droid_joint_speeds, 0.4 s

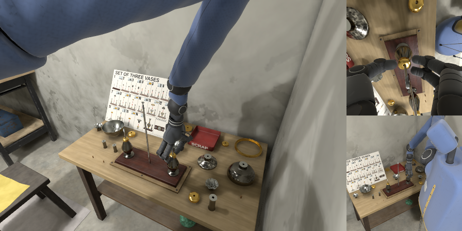R joints 49 118 -104 118 -34 0 -16, 152 -760 853, 5 8 -100, -18 98 7, 32, tips 0 -28 158, 15 26 160, -15 27 160. Torso joints 807. Base. Camera -375 -378 1493, 67 -50 -54, -61 -79 -2

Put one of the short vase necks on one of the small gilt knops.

[0.04, 0.07, 0.27, 0.23, -0.28, -0.06, 0.27, 0.83, 0.000, 0.006, -0.001, 0.000, -0.004, -0.001, 0.000, -0.005, -0.001, 0.002, 0.000, 0.000, 0.000]
